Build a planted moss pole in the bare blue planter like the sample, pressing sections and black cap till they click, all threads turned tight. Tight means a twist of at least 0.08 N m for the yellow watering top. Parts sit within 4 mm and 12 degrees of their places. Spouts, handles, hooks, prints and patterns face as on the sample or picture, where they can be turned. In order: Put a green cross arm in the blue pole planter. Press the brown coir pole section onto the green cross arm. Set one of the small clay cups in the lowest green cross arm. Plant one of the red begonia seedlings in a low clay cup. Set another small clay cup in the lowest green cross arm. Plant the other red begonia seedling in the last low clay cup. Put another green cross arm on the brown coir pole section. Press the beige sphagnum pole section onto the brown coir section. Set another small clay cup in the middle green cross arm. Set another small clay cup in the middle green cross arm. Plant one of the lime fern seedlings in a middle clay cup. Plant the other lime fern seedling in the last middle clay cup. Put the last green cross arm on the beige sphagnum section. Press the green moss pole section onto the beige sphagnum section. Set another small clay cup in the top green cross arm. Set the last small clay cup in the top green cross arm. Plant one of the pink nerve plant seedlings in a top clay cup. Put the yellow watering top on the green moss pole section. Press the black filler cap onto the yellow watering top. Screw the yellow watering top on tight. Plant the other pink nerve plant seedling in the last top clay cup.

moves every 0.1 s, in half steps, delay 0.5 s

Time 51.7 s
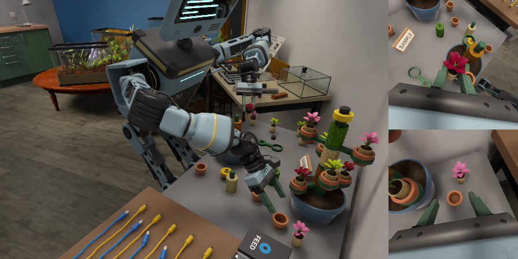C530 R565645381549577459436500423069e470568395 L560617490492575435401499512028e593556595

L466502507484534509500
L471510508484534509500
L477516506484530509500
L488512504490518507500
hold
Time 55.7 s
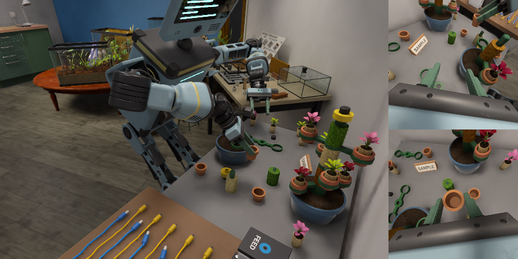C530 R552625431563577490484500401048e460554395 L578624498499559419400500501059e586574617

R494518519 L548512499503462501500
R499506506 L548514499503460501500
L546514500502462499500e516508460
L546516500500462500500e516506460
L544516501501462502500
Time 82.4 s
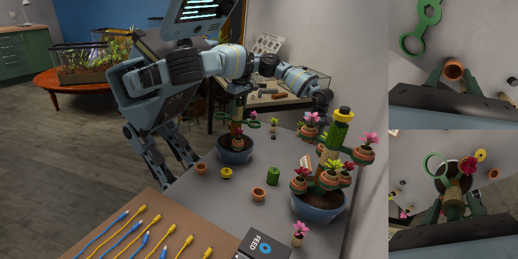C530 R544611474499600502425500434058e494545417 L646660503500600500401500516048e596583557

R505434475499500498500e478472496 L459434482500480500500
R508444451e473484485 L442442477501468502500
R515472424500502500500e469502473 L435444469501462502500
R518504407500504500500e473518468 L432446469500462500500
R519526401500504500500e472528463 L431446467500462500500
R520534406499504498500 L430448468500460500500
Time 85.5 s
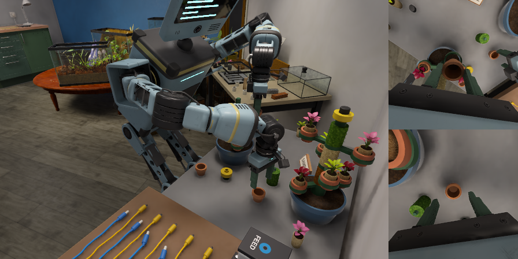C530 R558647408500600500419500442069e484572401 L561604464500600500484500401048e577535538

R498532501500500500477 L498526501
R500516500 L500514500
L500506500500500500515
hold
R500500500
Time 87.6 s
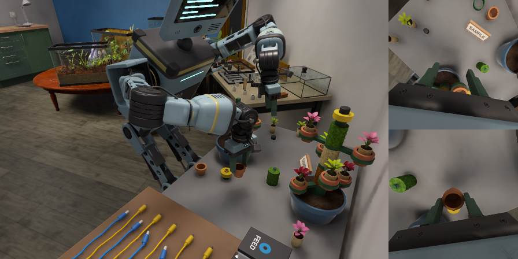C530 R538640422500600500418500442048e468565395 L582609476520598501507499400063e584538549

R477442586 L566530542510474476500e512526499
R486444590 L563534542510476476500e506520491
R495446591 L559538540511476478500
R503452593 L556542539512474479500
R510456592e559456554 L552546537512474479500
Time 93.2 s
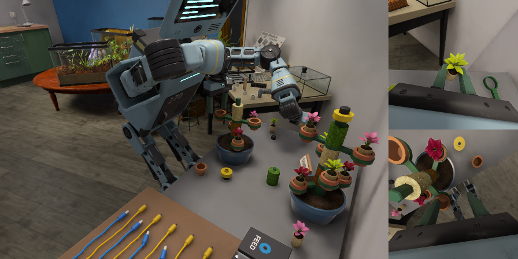C530 R522607472500600501418500442063e482539411 L638641517563556554566500425027e594572551

R458486407 L494434492500538500500e498476567
R461488412 L492434488500538500500e496484568
R467490428 L486434487500538500500e494490569
R476492448 L483436485500538500500e494500569
R489496474 L475438485500536500500
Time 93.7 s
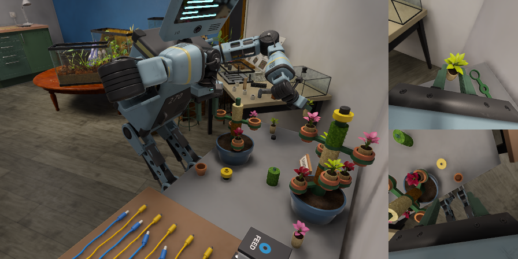C530 R511602449500600501419501442063e455548396 L639625515577556532538500408027e595557566

L468444486500536500500
R502500499 L460448481500538500500e490502553
L455452480500538500500e491510547
L448458480500538500500e488500540
L441464478498538501500e490504538
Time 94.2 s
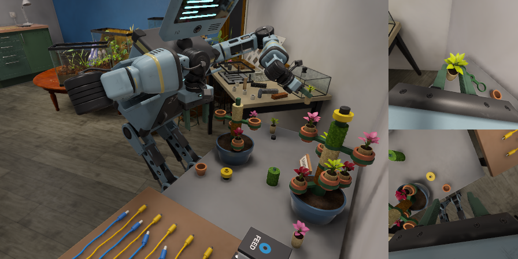C530 R501599427500600500419501442063e434554393 L635605512583556500500500400027e594554585

L438468477498538501500e494516533
L438474477500538500500e494512526
R500500500 L436476478500538500500e493506525
L432480479500538500500e495512521
L432484479500538500500e495512518
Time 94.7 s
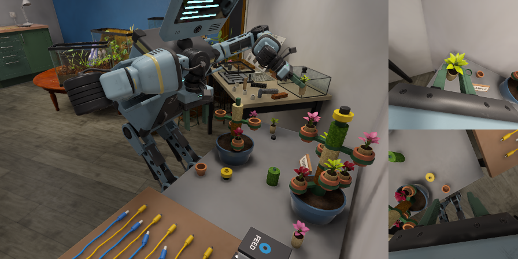C530 R501599427500600500419500442063e433555393 L622591507578556471465500406027e591553598

L431486477501538502500
L429486478499538503500
L428488480498538501500
L428490480500538500500
L428492480500538500500
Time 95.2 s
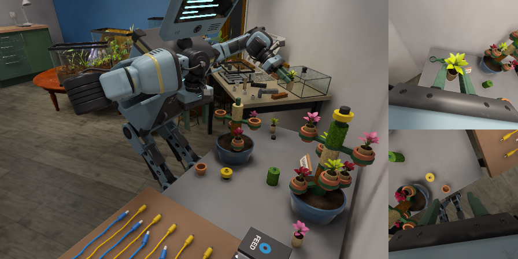C530 R501599427500600500419500442063e433555393 L605585501563555445434501425027e589556605

L428494480498538501500e497494502
L427496482498538501500e497492502
L427496482500538500500
L427498482501538502500
L427502482501540502500
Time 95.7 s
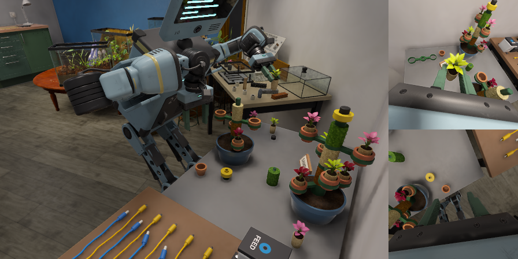C530 R501599427500600500419500442063e433555393 L585581495540556427412500452027e588557608

L425502483500540500500
L425504483500538500500
L427508485500538500500e508492473
L427512485498538501500e508492470
L428514487498538501500
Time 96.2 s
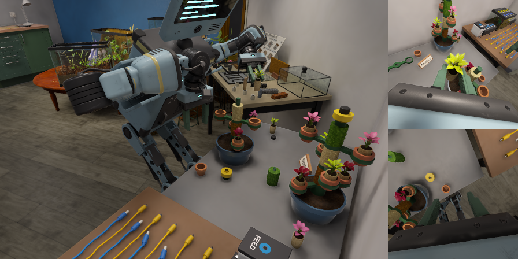C530 R501599427500600500419500442063e433555393 L567580491514556418402500483027e588555607

L430522487501538502500
L434530489501538502500
L441538492500538500500
L451546495500538500500
L464550498498534501500
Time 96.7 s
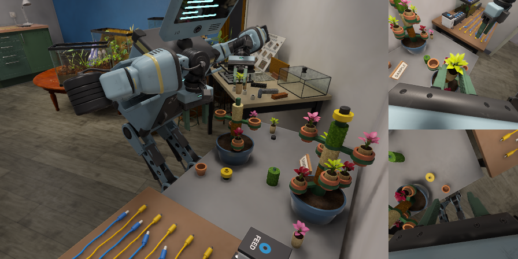C530 R501599427500600500419500442063e433555393 L545582486482556419403500522027e591554600

L480546499498528501500
L491528501500518500500
hold
L498502501
Le499490503
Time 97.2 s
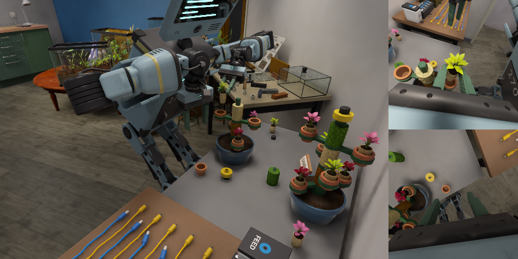C530 R501599427500600500419500442063e433555393 L530591484457556429415500552027e595559588

L500500500
hold
L500502500
L503520501
L506538501
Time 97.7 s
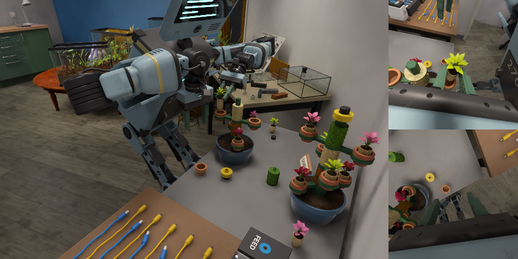C530 R501599427500600500419500442063e433555393 L527598484447556436423500563027e597565585

L506546501
L503544501
L500536500
L498528501499500498500
L500516500
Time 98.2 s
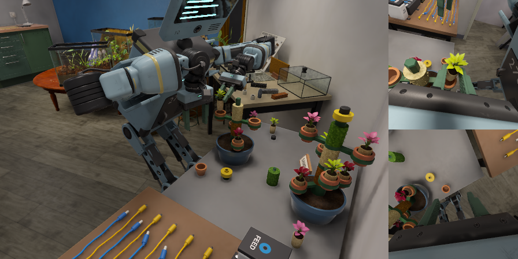C530 R501599427500600500419500442063e433555393 L528600484447556436423500563027e597565585

L500506500500500500531
hold
hold
hold
hold
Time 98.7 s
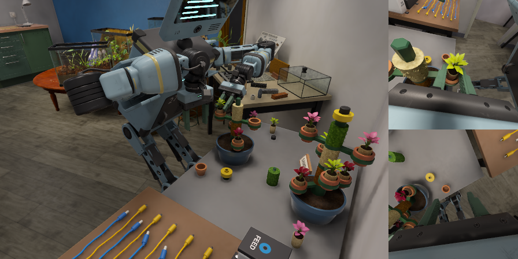C530 R501599427500600500419500442063e433555393 L528610484448556436423500564027e597571584

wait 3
L515482519
L535466537
L559468550500508500500e484528586
L578482553500518500500
L591498554500526500500
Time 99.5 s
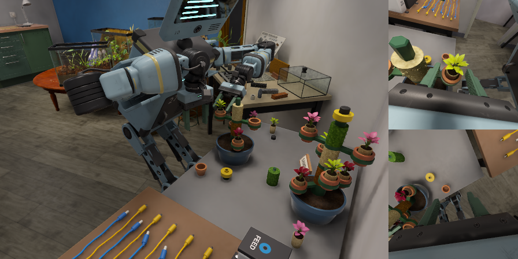C530 R501599427500600500419500442063e433555393 L528611484447556436423500563058e597571584

L594506552500530500500
L593512550501532502500
L595516549501532502500
L596520548500532500500e501508494
L597520549500532500500e506502484
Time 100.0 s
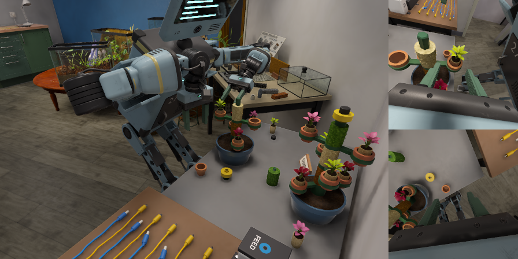C530 R501599427500600500419500442063e433555393 L540605493444556439427501568058e594576600

L596520548502532499500
L591520544502530499500
L573516535502524499500
L554514526502518499500e510498472
L529510514502510499500e506490484
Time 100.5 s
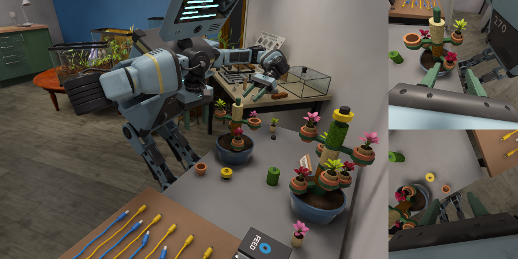C530 R501599427500600500419500442063e433555393 L565608507429556457449501586058e591582607

hold
hold
hold
hold
hold
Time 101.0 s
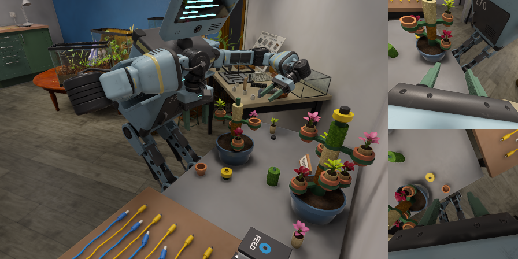C530 R501599427500600500419500442063e433555393 L587612518421555475471501596058e594582600

B501502496
B502508485
B505516470
B508523456
B510528446
B510530441
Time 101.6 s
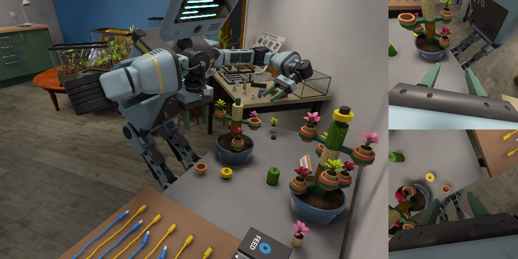C530 R501599427500600500419500442063e433555393 L588612519421556476472500596058e594582599

B510530441
B510527446
B508522456
B505515470
B502507486
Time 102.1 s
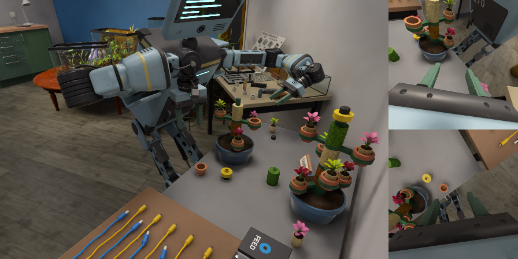C530 R494599429500600500411500455063e424555403 L594612507418556488486500599058e609582588

hold
hold
hold
hold
hold
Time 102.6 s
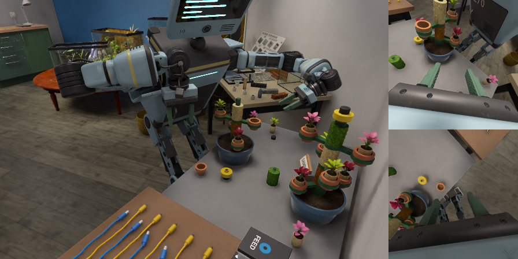C530 R488599432500600500405500469063e412555419 L598612493417556502502500600058e628582568

hold
L510508515500506500500
L522520531500512500500
L527538542500522500500
L529554546500530500504
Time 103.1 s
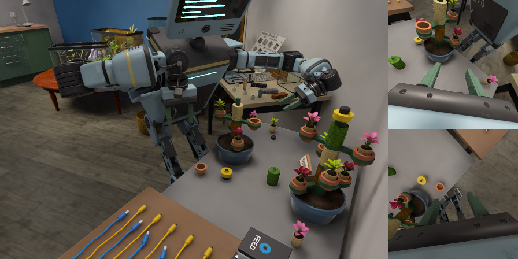C530 R487599432500600500405500470063e412555420 L598612493417556502502500600058e628582567

L529562546500534500500
L529564546500536500503
L529562546502538499500
L529564546502536499500e497516478
L530564543500536500500e497508478
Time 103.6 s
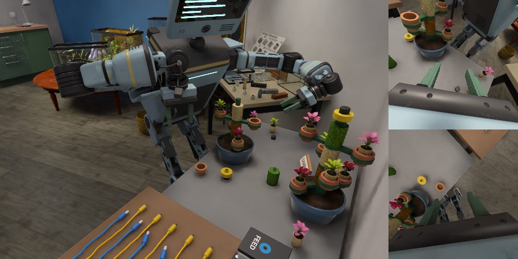C530 R487599432500600500405500470063e412555420 L602618500418556512515501599058e628583568

L528562541500534500500e499500477
L525554536500530500500e500498478
L522542528499524498500e500498483
L513522515501514497500
hold
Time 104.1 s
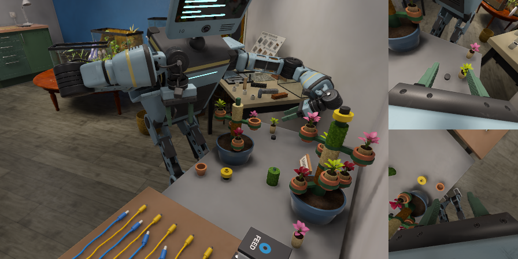C530 R487599432500600500405500470063e412555420 L610635512426556538546500589064e628589563

hold
hold
L483514514e502492511
L468528527e503492525
L461534534e502502530
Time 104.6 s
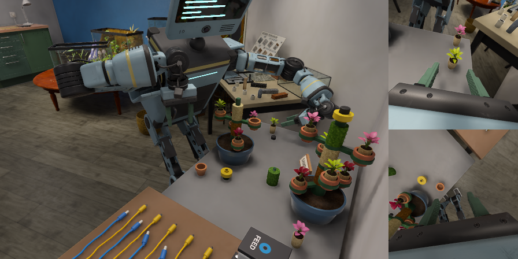C530 R487599432500600500405500470063e412555420 L615646519436556553564500577064e627589559

L461536532498500501500
L469532526
L478524520
L488512511
hold
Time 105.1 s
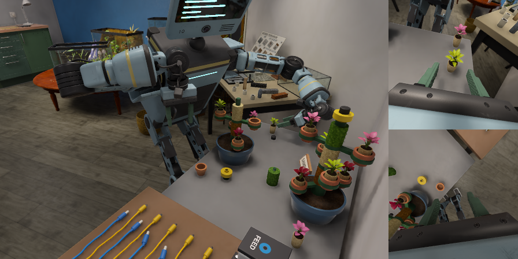C530 R487599432500600500405500470063e412555420 L611650523436556553564499577064e628588561

hold
L500500500500498500467
hold
L500500500500500500500
hold
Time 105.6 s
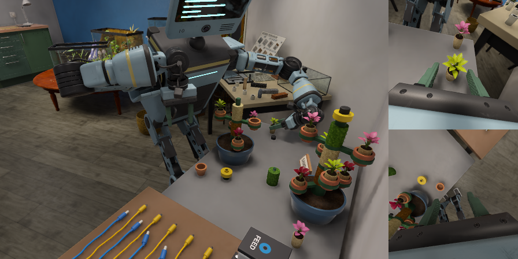C530 R487599432500600500405500470063e412555420 L605656528436556553564500577064e628590567

hold
hold
L500498500500500500497
L500498500500500500496
L500500500
hold
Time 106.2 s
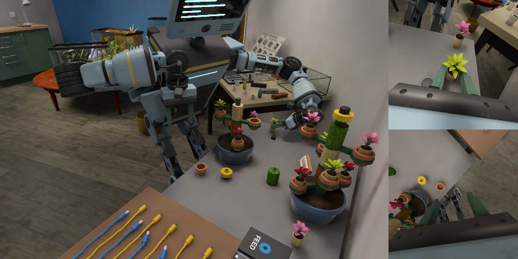C530 R487599432500600500405500470063e412555420 L605656528436556552563500577031e627590567

hold
hold
hold
hold
hold
hold
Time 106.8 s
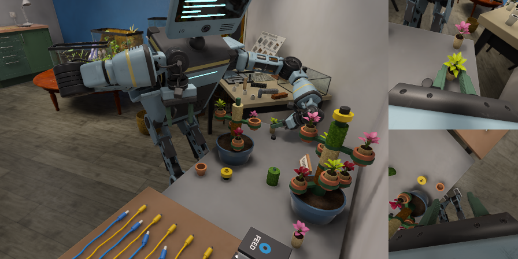C530 R487599432500600500405500470063e412555420 L605656528436556552563500577027e628590567

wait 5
L495474493
L490448485500498500500
L476432465500492500500
L465428449500488500500e504472488
L457426437500484500500e503472476
L456428436501484502500e501476473
L455432434501484502500
L455434434500482500500
L453432433500482500500
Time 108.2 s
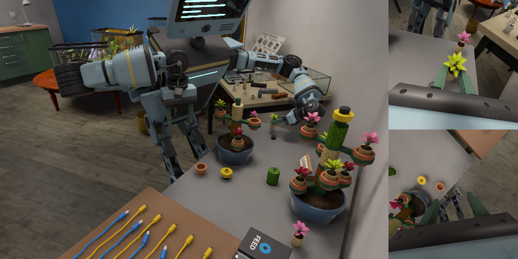C530 R487599432500600500405500470063e412555420 L602647524435556551561500579027e628587567

L453434433500484500500
L452436431500484500500e494474460
L452436431500484500500e492472457
L452438431498482501500e490472458
L453438428498482501500e489474459
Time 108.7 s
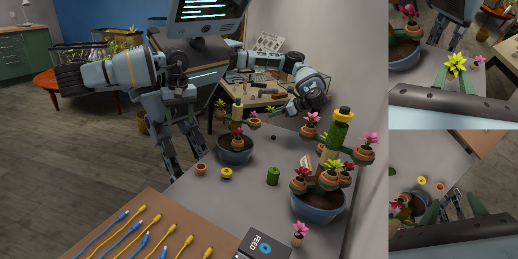C530 R487599432500600500405500470063e412555420 L590628507428556541549500587027e628581560

L453442428500482500500e485472454
L450444428500484500500e482474449
L449448426498484501500e479474449
L451462429500484500500
L464484445500488500500
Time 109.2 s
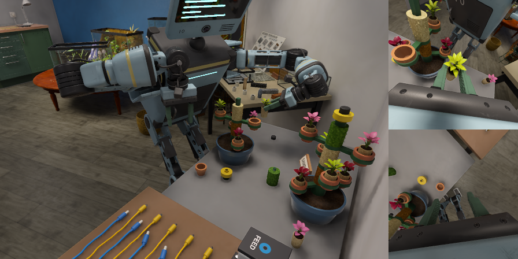C530 R487599432500600500405500470063e412555420 L577610488423556529535500594027e626574549

L476510465500492500500
L489514484498494501500
hold
hold
hold
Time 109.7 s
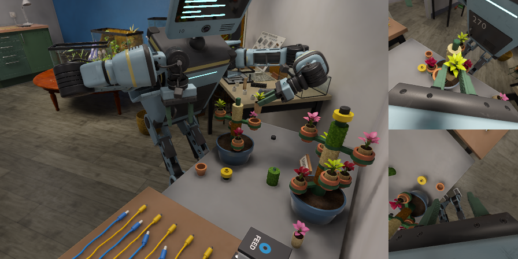C530 R487599432500600500405500470063e412555420 L563596469419556517521500598027e621567535

L503520501499500503500
L504540502501500504500
L504550502501500504500
L503546501e502518503
L500540500
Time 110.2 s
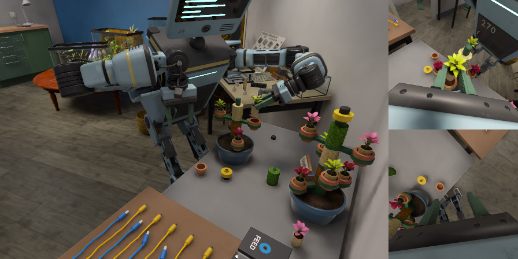C530 R487599432500600500405500470063e412555420 L560597464418556513516500599027e620568532

L500528500
L500516500
L500506500500500500532
L500502500
hold
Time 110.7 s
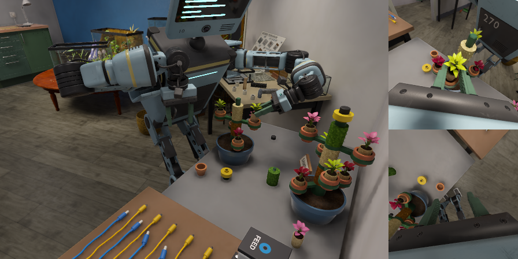C530 R487599432500600500405500470063e412555420 L561607464417554513516501599027e620573533

hold
hold
hold
hold
hold
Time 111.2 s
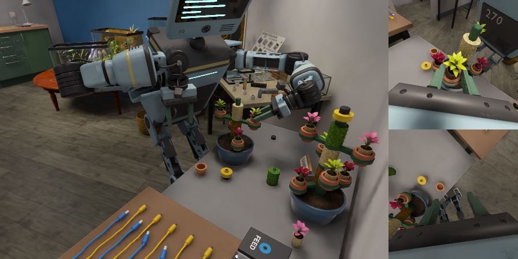C530 R487599432500600500405500470063e412555420 L561611464417554513516501599036e620575532

L522484497
L546470493499498498500
L567480495498494494500
L579502499499488488500
L580518500500480483500
L577530503500476478500e515484539
L572536506499474477500
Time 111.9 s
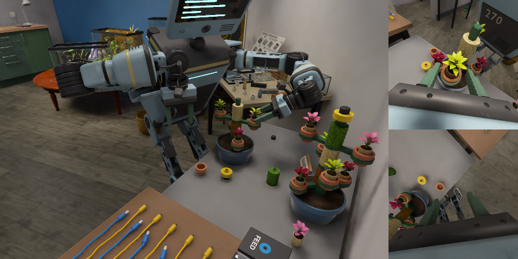C530 R487599432500600500405500470063e412555420 L563609464417554513516501599059e620575532

L572538506500474476500
L572540506503474476500
L574540505503472476500
L572540506505472475500
L572538509506474477505e505488521
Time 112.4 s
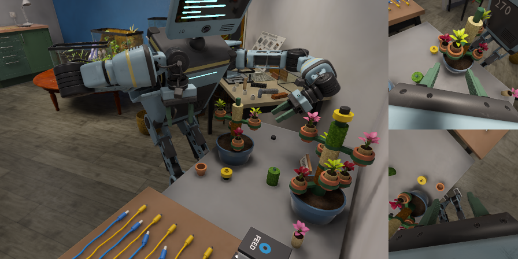C530 R487599432500600500405500470063e412555420 L581609463422562504505500600059e623572539

L572540509506474477500
L573540508507474475500
L573540510508474477500
L573538510510472479500
L574542512512472479500
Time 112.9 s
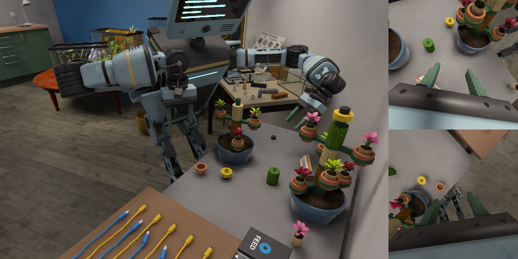C530 R487599432500600500405500470063e412555420 L601620465438578487480500598059e626570549

L573540510512474479500
L571540512512474479500
L571540512514474481500e496496483
L571540514516474481500
L571538514516472481500
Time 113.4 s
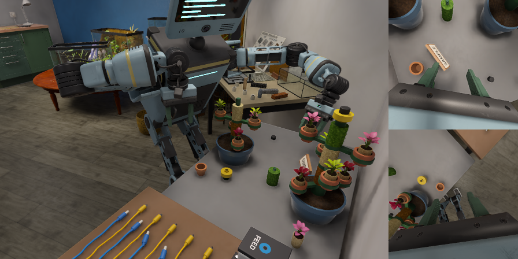C530 R487599432500600500405500470063e412555420 L620631467461590480456501590064e627569553

L571538514516472481500
L569538516517474483500
L560532512515478487500
L547526509512482489500
L526514506507490493500
